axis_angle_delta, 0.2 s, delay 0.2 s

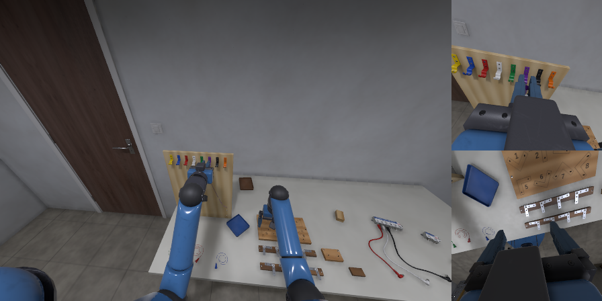R 590 -124 222, 0 0 -100, 0 -100 0, 94. L 647 202 514, 97 9 -21, 9 -100 -1, 11. Base. Camera 118 16 943, 83 15 -54, 18 -98 0

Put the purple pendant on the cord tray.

left position: -2.5 -0.2 0.0; rotation: 0.36 0.57 0.74 0.1; gripper: 0.0
